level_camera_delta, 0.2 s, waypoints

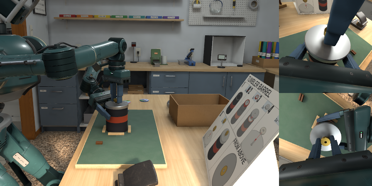R -87 264 976, -1 100 0, -70 -1 71, 26. L -87 323 977, 67 43 -61, -68 2 -73, 88. Base. Camera 408, 0 24 97, 100 -1 0

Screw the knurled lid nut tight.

R501500500499557499494 L500500500500500500492 B500500500
